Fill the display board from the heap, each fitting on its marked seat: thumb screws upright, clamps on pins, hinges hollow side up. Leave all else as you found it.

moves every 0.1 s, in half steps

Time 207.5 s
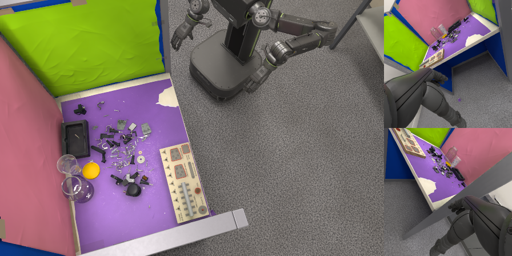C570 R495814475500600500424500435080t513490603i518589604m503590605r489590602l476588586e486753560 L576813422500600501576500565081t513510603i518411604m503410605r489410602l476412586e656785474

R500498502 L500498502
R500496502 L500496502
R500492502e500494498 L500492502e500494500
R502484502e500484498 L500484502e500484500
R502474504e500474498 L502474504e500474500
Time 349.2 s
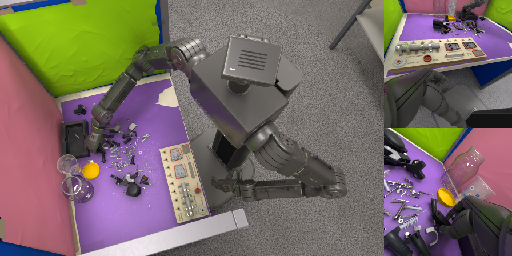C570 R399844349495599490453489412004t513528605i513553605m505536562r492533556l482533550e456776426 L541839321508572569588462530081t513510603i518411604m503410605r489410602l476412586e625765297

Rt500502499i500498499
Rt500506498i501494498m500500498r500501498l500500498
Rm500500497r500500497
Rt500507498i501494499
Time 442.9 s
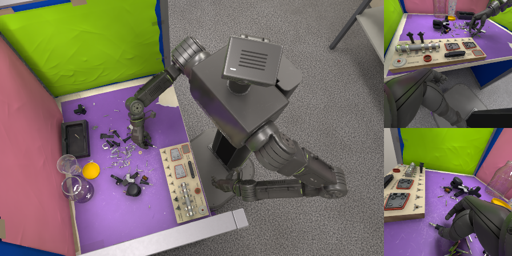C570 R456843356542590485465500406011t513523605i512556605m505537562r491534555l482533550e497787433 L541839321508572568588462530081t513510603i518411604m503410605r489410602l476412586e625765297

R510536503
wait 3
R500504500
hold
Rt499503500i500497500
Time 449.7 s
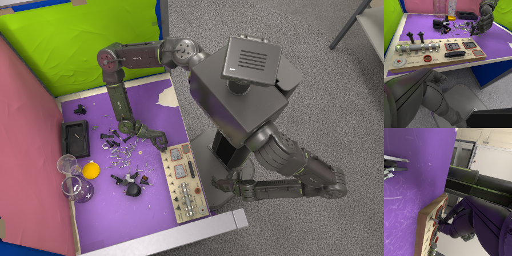C570 R474834348542551425587502550001t514529605i513548606m506537557r492535550l482534546e429749410 L541839321508572569588462530081t513510603i518411604m503410605r489410602l476412586e625765297

R502506500
R502506500
R502506500
R502508500
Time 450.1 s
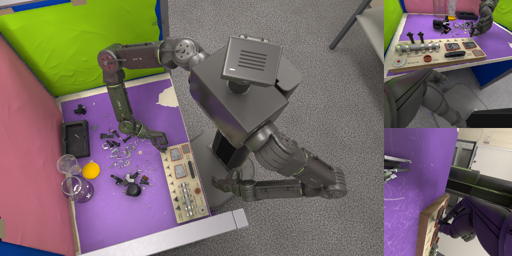C570 R474835348542552425587502550001t514529605i513548606m506537557r492535550l482534546e430750410 L541839321508572569588462530081t513510603i518411604m503410605r489410602l476412586e625765297

R502510500
R500512500
R500512502
R500512502
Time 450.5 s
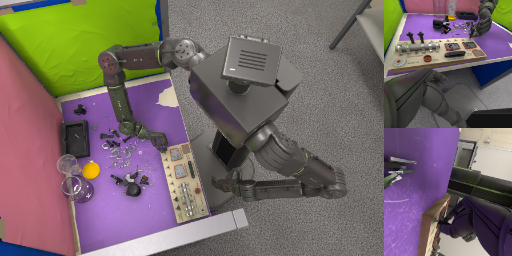C570 R474837348542552425587502550001t514529605i513548606m506537557r492535550l482534546e430751409 L541839321508572569588462530081t513510603i518411604m503410605r489410602l476412586e625765297

R502512502
R502512500
hold
hold
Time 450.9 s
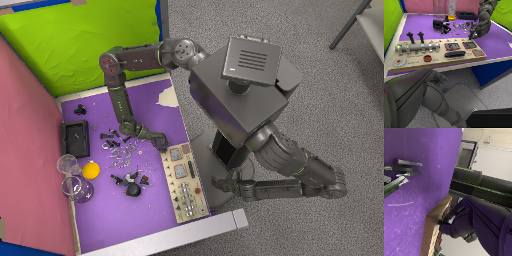C570 R474839348542551425587502550001t514529605i513548606m506537557r492535550l482534546e430753408 L541839321508572569588462530081t513510603i518411604m503410605r489410602l476412586e625765297

hold
hold
Rt500504499i500496499
Rt500501500i500499500
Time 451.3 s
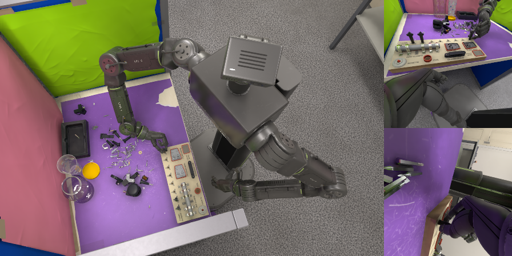C570 R474839348542552425587502550001t514528605i513548606m506537557r492535550l482534546e431753408 L541839321508572569588462530081t513510603i518411604m503410605r489410602l476412586e625765297

Rt500499500i500501500
Rt500498500i500501500
Rt500498500i500502500
Rt500497500i500503500
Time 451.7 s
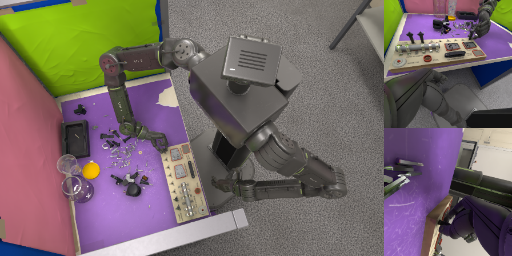C570 R474839348542552425587502550004t514526605i513550606m506537557r492535550l482534546e431753408 L541839321508572569588462530081t513510603i518411604m503410605r489410602l476412586e625765297

Rt500494500i500507500m500500501r500500501l500500501
Rt499495500i499507500m500499503r500500502l500499502
Rl500499503
Rm500499503r500500502l501499502
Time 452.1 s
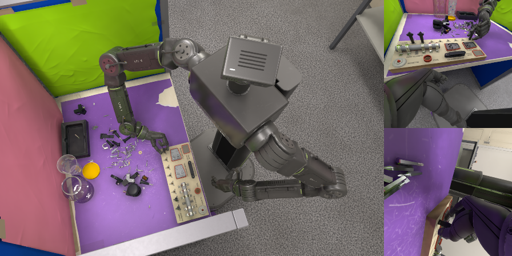C570 R474839348542552425587502550012t513521605i513557606m506536559r492535552l482533547e431753408 L541839321508572569588462530081t513510603i518411604m503410605r489410602l476412586e625765297

Rt499499499m500500502l501499502
Rr500500502l500500501
Rm500501501l500500501
Rl500500501
Rr500499501
hold
hold
Rr500500501
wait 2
R500496504
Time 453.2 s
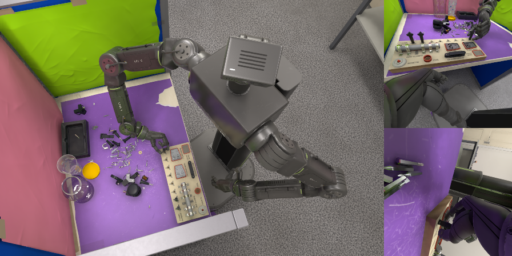C570 R474839348542552425587502550014t513520604i512558606m506537562r492534556l482533550e431753408 L541839321508572569588462530081t513510603i518411604m503410605r489410602l476412586e625765297

R494482513
R489464521
R487440523
R489426521
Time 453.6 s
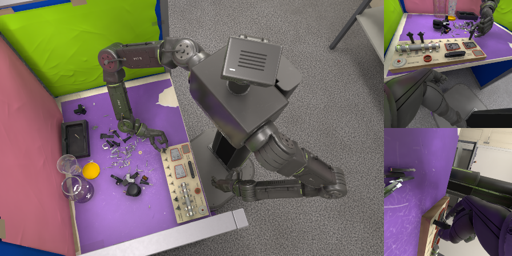C570 R473835350542552425587502550014t513520604i512558606m506537562r492534556l482533550e430749412 L541839321508572569588462530081t513510603i518411604m503410605r489410602l476412586e625765297

R494424513
R499434508
R502456502
R502476500
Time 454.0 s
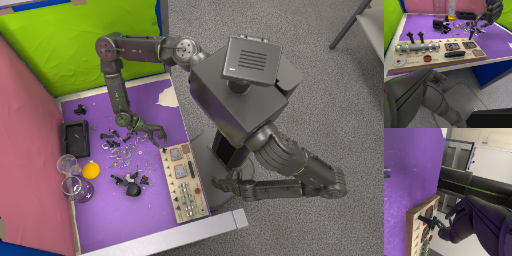C570 R472824352542552425587502550014t513520604i512558606m506537562r492534556l482533550e429742418 L541839321508572569588462530081t513510603i518411604m503410605r489410602l476412586e625765297

hold
hold
hold
hold
R500502498502504500500
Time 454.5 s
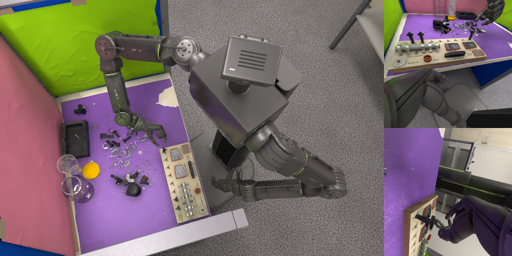C570 R472823352542552425587502550014t513520604i512558606m506537562r492534556l482533550e429741418 L541839321508572569588462530081t513510603i518411604m503410605r489410602l476412586e625765297

R495506491508512503500
R484512480518530504500
R470522464530550505500
R453530452542576505500
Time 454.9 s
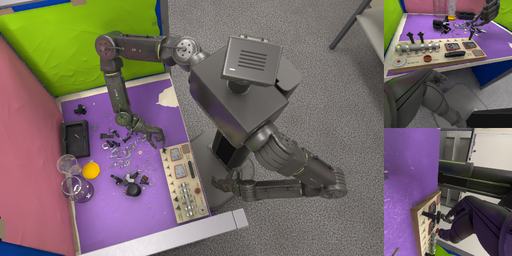C570 R469826348529560425594499535014t513520604i512558606m506537562r492534556l482533550e429741418 L541839321508572569588462530081t513510603i518411604m503410605r489410602l476412586e625765297

R436536446552598502500
R420538448559622497500
R402536456559642491500
R391532471558660485500
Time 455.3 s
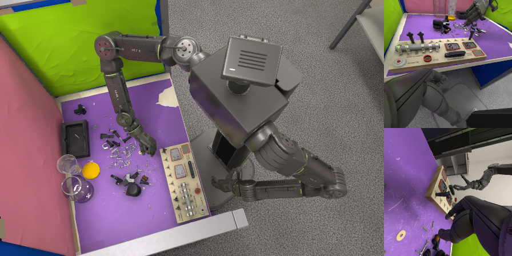C570 R455833340487581443596496472014t513520604i512558606m506537562r492534556l482533550e428741417 L541839321508572569588462530081t513510603i518411604m503410605r489410602l476412586e625765297

R382526490551672480500e505502513
R382520510541678477500e505502513
R388512527527678477500e505504511
R397502540514672482500e503502508
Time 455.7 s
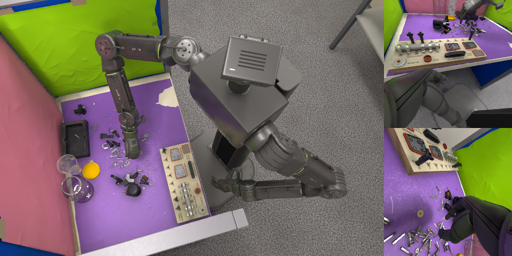C570 R436837343465593489535502406014t513520604i512558606m506537562r492534556l482533550e429741419 L541839321508572569588462530081t513510603i518411604m503410605r489410602l476412586e625765297

R409494552506658487500e503502506
R423490555499640494500e502500504
R439486553496616500500e502500504
R456488545494590501500e502504500
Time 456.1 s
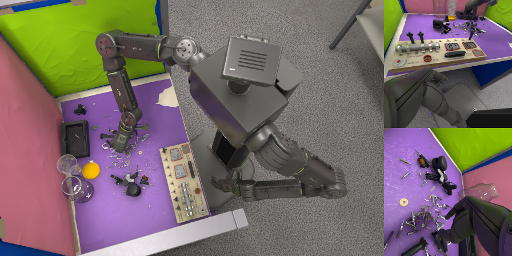C570 R424835351470595513464502407014t513520604i512558606m506537562r492534556l482533550e429741420 L541839321508572569588462530081t513510603i518411604m503410605r489410602l476412586e625765297

R472490533496562504500e500502500
R486494520
R493496509
hold
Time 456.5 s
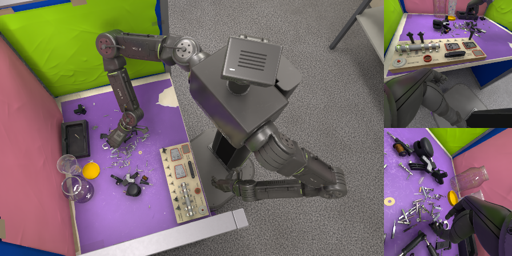C570 R422834355473595518446500416014t513520604i512558606m506537562r492534556l482533550e429741420 L541839321508572569588462530081t513510603i518411604m503410605r489410602l476412586e625765297

hold
hold
R495512505507500511500t500501500i500498499
R489528509512500520500t500502500i500495499
R484544512515500524500t500506499i501492498m500500498r500500498l500501498e509546475
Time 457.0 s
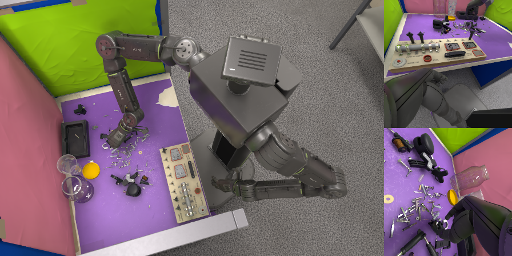C570 R421836355469593520446500416012t513521604i512556605m506537562r492534556l482533550e429743418 L541839321508572569588462530081t513510603i518411604m503410605r489410602l476412586e625765297

R485552510515498524500t500501500i500499500m499500501r500499500l501500500
R489548509i500503500
R495542505507500511500r500500501l500500501
R500526502
